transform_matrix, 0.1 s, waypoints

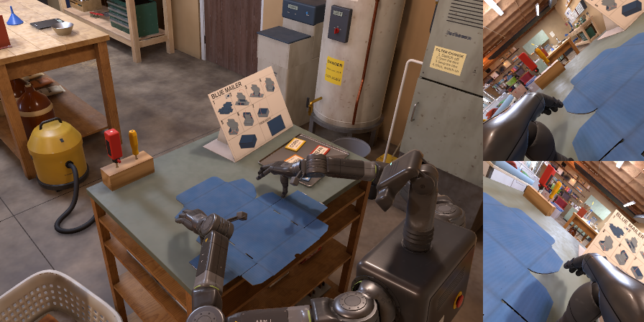R 657 -184 891, 32 6 -95, 93 16 33, 96, tips 16 -9 122, 21 106 124, 4 106 125, -13 107 122, -28 104 102. L 657 181 890, 33 -6 -94, -93 18 -33, 96, tips 13 9 122, 21 -106 124, 4 -106 125, -13 -107 122, -28 -104 102. Base. Camera -187 827 1874, 59 -59 -55, -70 -71 2
right matrix: -0.174 0.931 0.322 0.657 0.985 0.164 0.057 -0.184 0.000 0.326 -0.945 0.891; gripper: 0.096; thumb: 0.016 -0.009 0.122; index: 0.021 0.106 0.124; middle: 0.004 0.106 0.125; ring: -0.013 0.107 0.122; little: -0.028 0.104 0.102
left matrix: -0.188 -0.926 0.328 0.657 -0.982 0.178 -0.063 0.181 0.000 -0.334 -0.942 0.890; gripper: 0.096; thumb: 0.013 0.009 0.122; index: 0.021 -0.106 0.124; middle: 0.004 -0.106 0.125; ring: -0.013 -0.107 0.122; little: -0.028 -0.104 0.102
base: 0.000 0.000 0.000

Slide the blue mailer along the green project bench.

right matrix: -0.176 0.930 0.324 0.664 0.984 0.165 0.061 -0.191 0.004 0.329 -0.944 0.901; thumb: 0.019 -0.009 0.123
left matrix: -0.185 -0.925 0.331 0.664 -0.983 0.175 -0.062 0.188 0.000 -0.336 -0.942 0.905; thumb: 0.018 0.008 0.123
base: 0.000 0.001 0.000
